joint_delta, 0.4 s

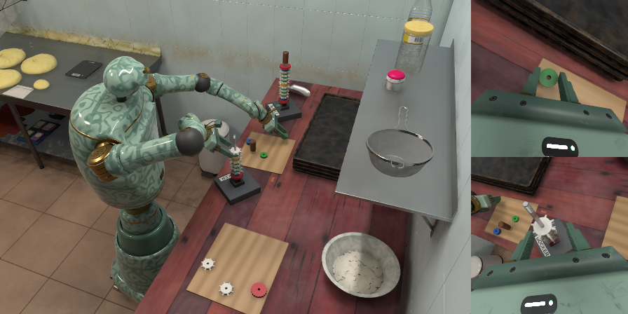R joints 117 5 -111 120 80 -91 -39, 444 47 1053, 69 15 -70, 21 -98 0, 63. L joints 72 46 -90 63 62 -31 -133, 683 397 864, 70 1 -71, 0 -100 -1, 36. Torso joints 346. Base. Camera 614 -1205 2120, -9 75 -66, 100 8 -4

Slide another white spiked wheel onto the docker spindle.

R480630430625394500523500 L556600518744508371578494 B500500500
